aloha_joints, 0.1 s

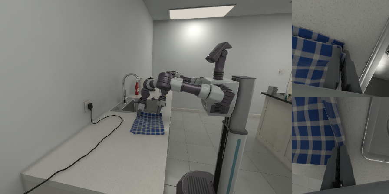R joints 102 24 -100 117 -68 -6 -18, 491 -40 933, 22 23 -95, 35 -92 -14, 3. L joints 105 5 -115 71 -58 9 -11, 653 7 931, 28 -12 -95, 13 -98 17, 7. Torso joints 693. Camera 367 1038 1387, 20 -94 -26, -98 -21 1
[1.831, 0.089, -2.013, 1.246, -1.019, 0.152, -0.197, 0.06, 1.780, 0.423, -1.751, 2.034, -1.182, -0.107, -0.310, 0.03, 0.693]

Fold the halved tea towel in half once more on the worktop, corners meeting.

[1.820, 0.067, -2.014, 1.222, -1.016, 0.151, -0.195, 0.04, 1.773, 0.445, -1.757, 2.040, -1.179, -0.112, -0.329, 0.00, 0.693]
